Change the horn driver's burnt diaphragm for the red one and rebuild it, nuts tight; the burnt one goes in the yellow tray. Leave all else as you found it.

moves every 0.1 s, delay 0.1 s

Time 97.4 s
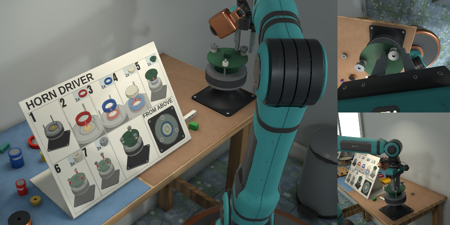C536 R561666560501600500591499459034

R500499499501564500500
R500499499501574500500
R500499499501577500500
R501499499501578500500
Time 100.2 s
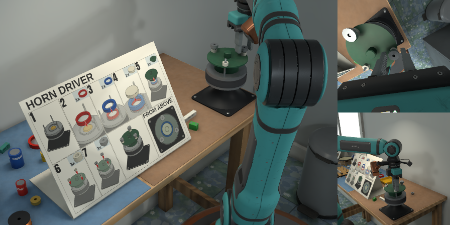C536 R562666560500600500591499541034

hold
R500499499500501500479
hold
hold
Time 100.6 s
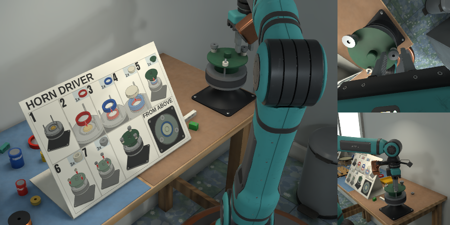C536 R562666560500600500595500532026

hold
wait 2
R501499499500476500500
R501499499500453500500
R501499499500434500500
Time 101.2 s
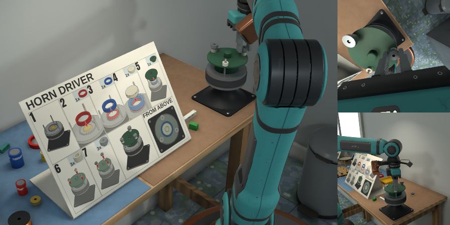C536 R561666560500600500593500535024

R501499499500426500500
R500499499500423500500
R500499499500422500500
R500499499500422500500
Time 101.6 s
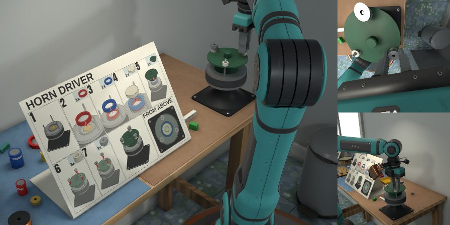C536 R562666560500600500536500593024

R500499499500422500500
R500499499500422500500
R500499499500422500500
R500499499500422500500
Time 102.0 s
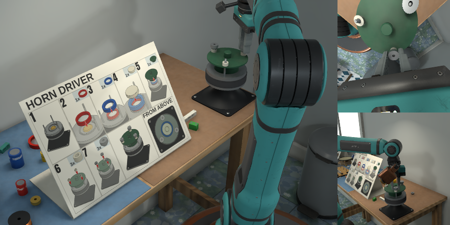C536 R562666560499600500455499589024

R500499499500421499500
R500499499500421499500
R501499499500421500500
R501499498500422500500
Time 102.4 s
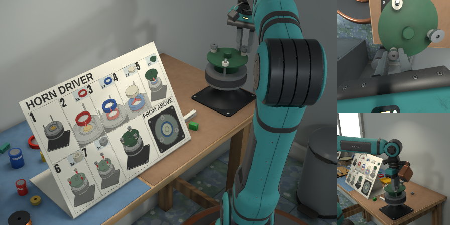C536 R561666561500600500407500536024

R501499498500422500500
R501499498500422500500
R501499498500422500500
R501499499500422500500
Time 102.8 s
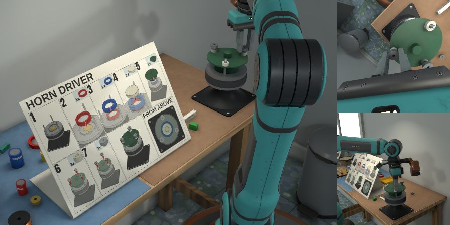C536 R561666561500600500416500446024

R501499499500421500500
R501499499500421500500
R501499499500421500500
R501499499500422500500
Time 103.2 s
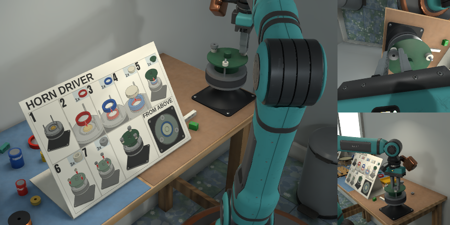C536 R561666560500600500473500404024

R501499499500422500500
R501499499500422500500
R501499499500425500500
R501499499500439500500
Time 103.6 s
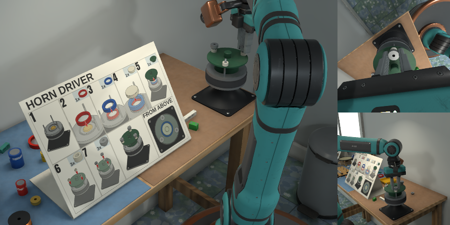C536 R561666560500600500562500422024

R501499499500457500510
R501499499500476500500
hold
hold
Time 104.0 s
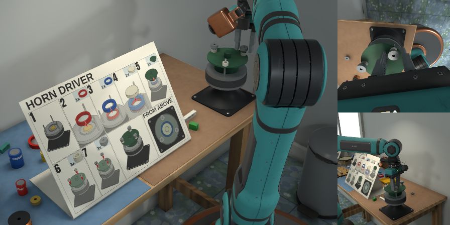C536 R562666560500600500590500456034

R500499499500503500500
R501499499500523500500
R501499499500546500500
R501499499500564500500
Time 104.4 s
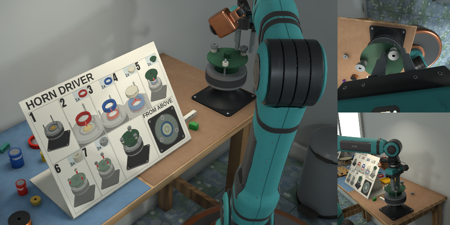C536 R561666560500600500589500455034

R500499499500573500500
R500499499500577500500
R500499499500578500500
R501499499501578500500
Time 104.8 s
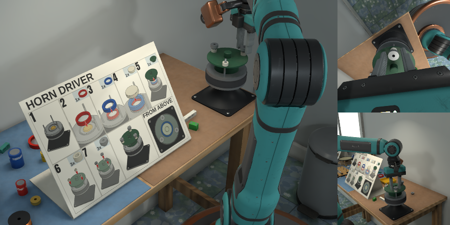C536 R561666560500600500538500407034

R501499499501578500500
R501499499501578500500
R500499499500579500500
R500499499500579500500
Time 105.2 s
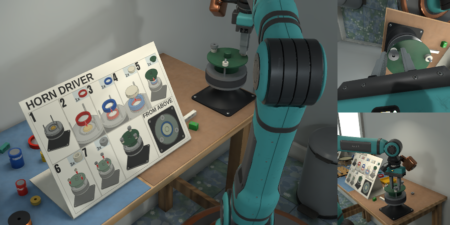C536 R562666560500600500457500410034

R500499499500579499500
R500499499501578499500
R501499499501578499500
R501499499501578500500
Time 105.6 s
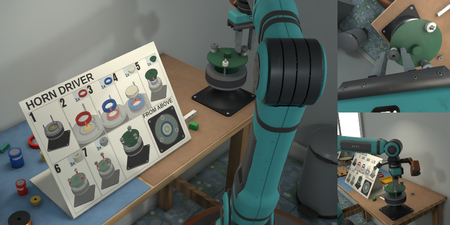C536 R561666560500600499404500472034

R501499499500578500500
R500499499500578500500
R500499499500578500500
R500499499500578499500
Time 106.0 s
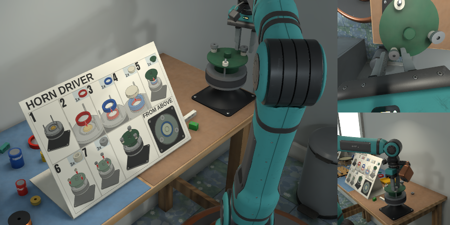C536 R562666560499600500421499561034

R500499499500579500500
R501499499500579500500
R501499499500579500500
R501499499500578500500
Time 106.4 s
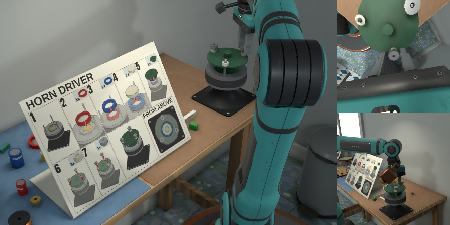C536 R561666560500600501482499598034

R500499499500578500500
R500499499500578500500
R500499499500575500500
R501499499500561501500
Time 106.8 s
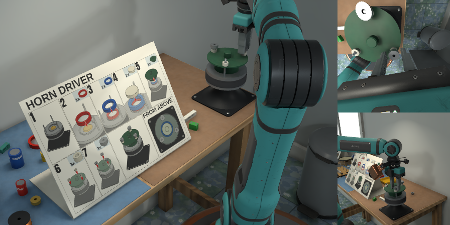C536 R561666560500600501561499579034

R501499500500543501500
R501499499500524501500
hold
hold
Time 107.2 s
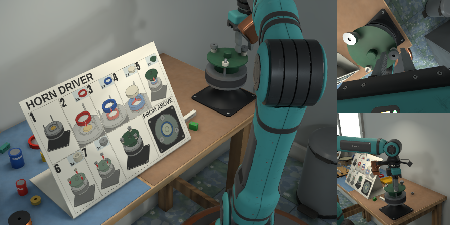C536 R562666560500600500594500534034

R500499499500501500479
hold
hold
hold
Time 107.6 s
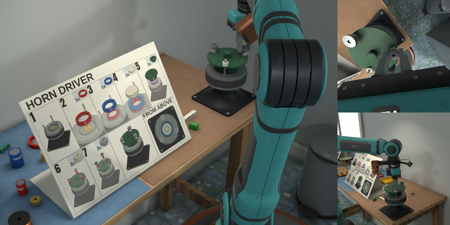C536 R561666560500600500595500532024

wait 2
R501499499500477500500
R501499499500453500500
R501499499500434500500
R501499499500426500500
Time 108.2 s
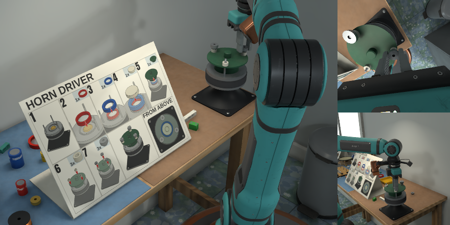C536 R562666560500600500588500548024

R500499499500423500500
R500499499500422500500
R500499499500422500500
R500499499500422500500
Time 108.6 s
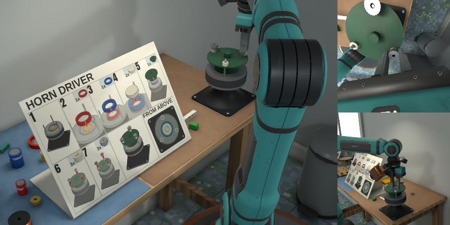C536 R562666560500600500526500596024

R500499499500422500500
R500499499500421500500
R500499499500421500500
R500499499500421500500
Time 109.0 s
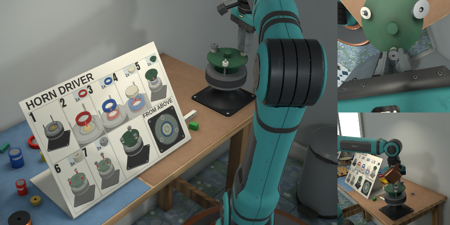C536 R562666561500600500446500584024

R500499499500422500500
R500499499500422500500
R501499498500422500500
R501499498500422500500
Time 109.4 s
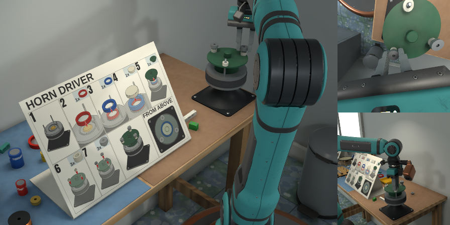C536 R561666561500600500401500516024

R501499498500422500500
R501499498500422500500
R501499498500421500500
R501499499500421500500
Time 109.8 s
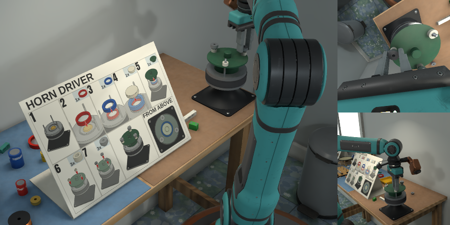C536 R561666561500600500422500438024

R501499499500421500500
R501499499499422500500
R501499499499422500500
R501499499500422500500
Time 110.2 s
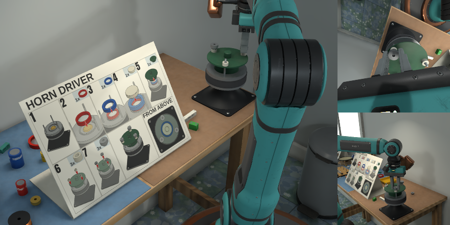C536 R561666560500600500504500400024

R501499499500422500500
R501499499500424500500
R501499499500439499500
R501499499500457499510
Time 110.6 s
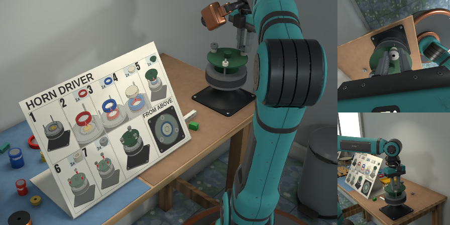C536 R561666560500600500570500428024

R501499499500476499500
hold
hold
R501499499500503500500
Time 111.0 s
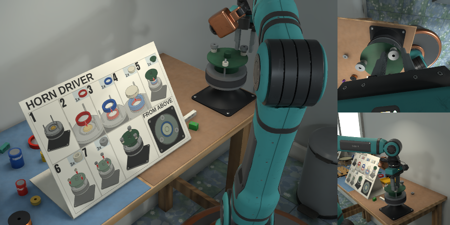C536 R561666560500600500591500459034

R501499499500523500500
R501499499500546500500
R500499499500564500500
R500499499500574500500
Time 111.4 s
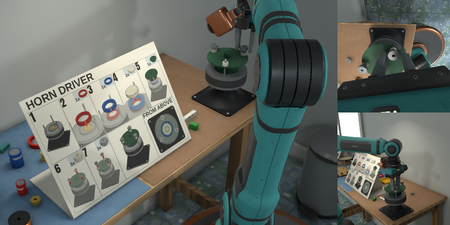C536 R562666560501600500578499437034

R500499499501577500500
R501499499501578500500
R501499499501578500500
R501499499501578500500
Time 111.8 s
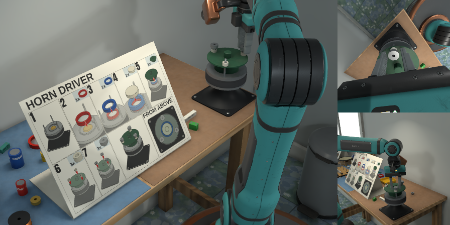C536 R561666560501600499518499402034

R500499499501578500500
R500499499501579500500
R500499499501579500500
R501499499501579500500
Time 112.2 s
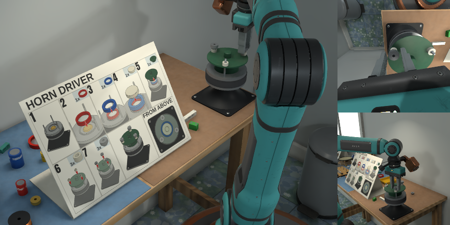C536 R561666560500600499439500421034

R501499499501578500500
R500499499500578500500
R500499499500578500500
R500499499500578500500
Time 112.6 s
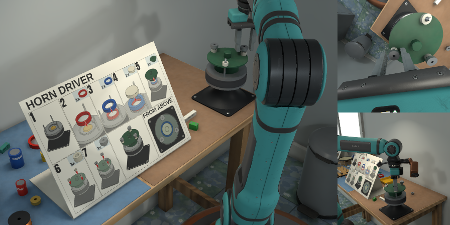C536 R562666560499600500400499493034

R501499499500578499500
R501499499500578499500
R500499499500578499500
R500499499500578500500
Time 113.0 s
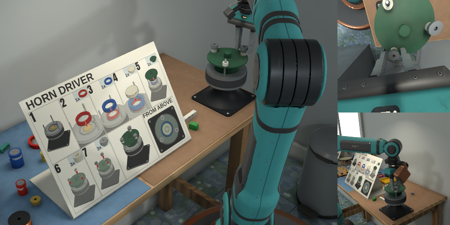C536 R562666560500600500428500569034

R500499499500579500500
R501499499500579500500
R501499499500579500500
R501499499500578500500
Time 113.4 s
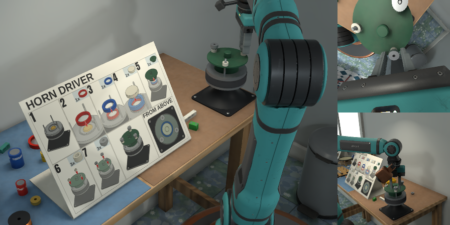C536 R562666560500600500513500599034

R500499499500578500500
R500499499500575500500
R500499499500561500500
R501499499500543501500
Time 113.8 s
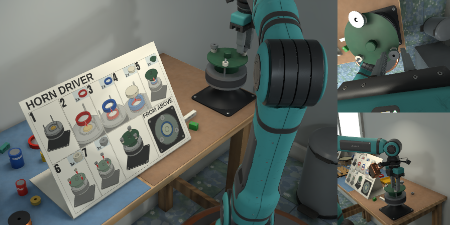C536 R561665560501600500576499565034

R501499499500524501500
hold
hold
R500499499500501500479
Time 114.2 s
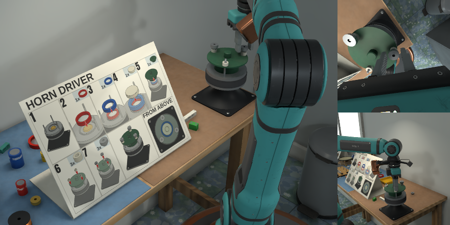C536 R562665560500600500594500533034

hold
hold
hold
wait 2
R501499499500477500500
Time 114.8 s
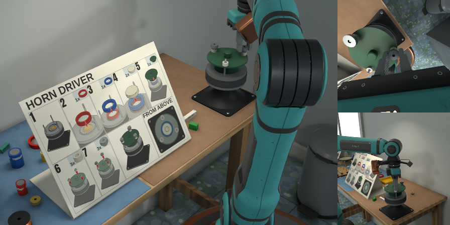C536 R561665560500600500595500532024

R501499500500453500500
R501499499500434500500
R500499499500426500500
R500499499500423500500
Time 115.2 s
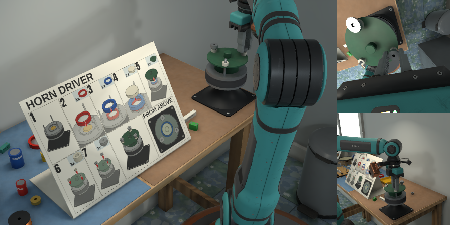C536 R562665560500600500563500578024

R500499499500422500500
R500499499500422500500
R500499499500422500500
R500499499500422500500
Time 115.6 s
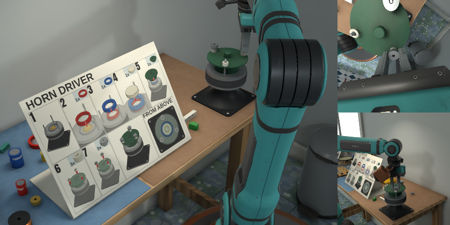C536 R562665560500600500485500599024

R500499499500421500500
R500499499500421500500
R500499499500421500500
R500499499500422500500
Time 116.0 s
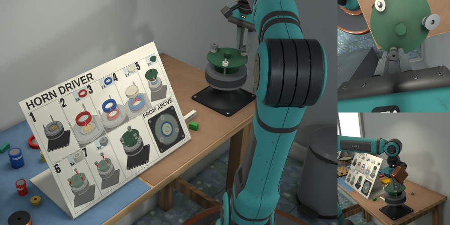C536 R562665561500600500423500563024

R500499498500422500500
R501499498500422500500
R501499498500422500500
R501499498500422500500
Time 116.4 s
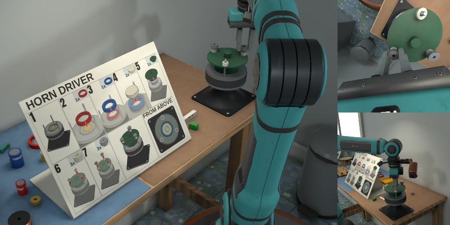C536 R561665561500600500401500485024

R501499498500421500500
R501499498500421500500
R501499499500421500500
R501499499500422500500
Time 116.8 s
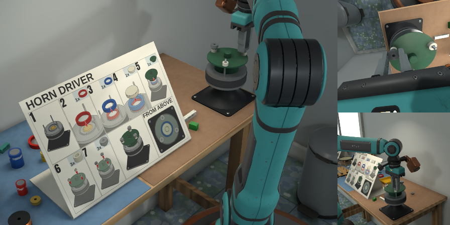C536 R561665561500600500445500416024

R501499499500422500500
R501499499500422500500
R501499499500422500500
R501499499500422500500
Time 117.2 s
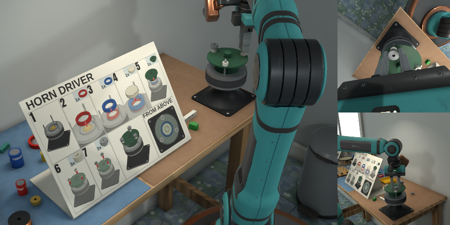C536 R561665560500600500525500403024

R501499499500424500500
R501499499500439500500
R501499499500457500510
R501499499500476500509
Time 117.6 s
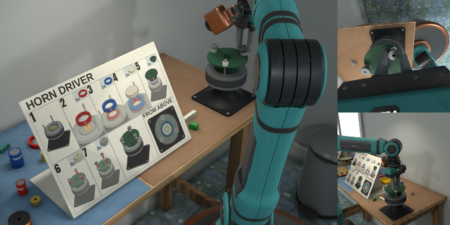C536 R561665560500600500587500451024

hold
hold
hold
hold
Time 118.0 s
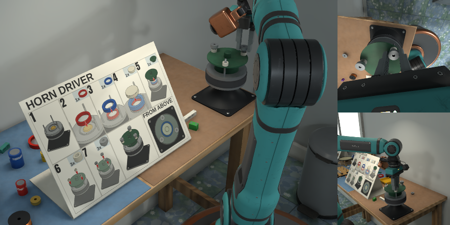C536 R561665560500600500592500460030

R501499500500504500500
R500499500500523500500
R500499499500545500500
R500499499500562500500
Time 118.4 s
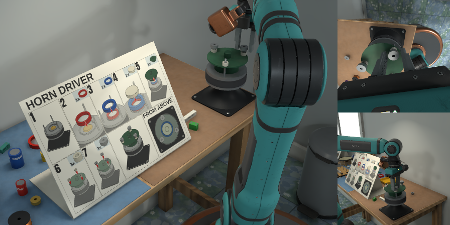C536 R562665560500600500587500450033

R501499499500571500500
R501499499501574500500
R501499499501576500500
R501499499501576500500
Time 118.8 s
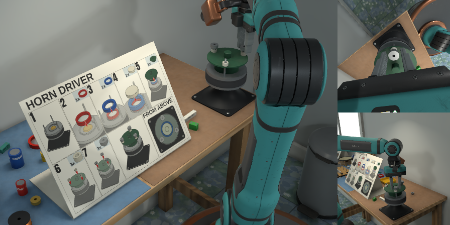C536 R562665561500600500530500405033

R500499499500577500500
R500499499500576500500
R500499499500576500500
R501499499501576499500
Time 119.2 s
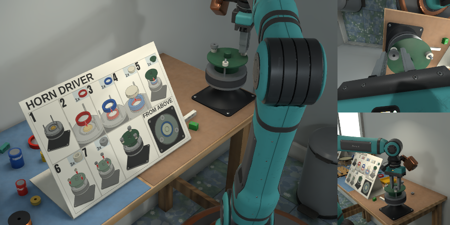C536 R561665560500600499443499418033

R501499499501576499500
R501499499501576499500
R500499499501576500500
R500499499500576500500
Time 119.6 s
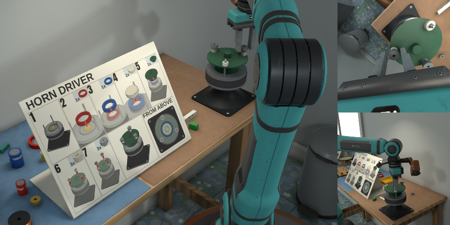C536 R562665560500600500403500475033

R500499499500576500500
R500499499500576500500
R501499499500574499500
R501499499500560499500
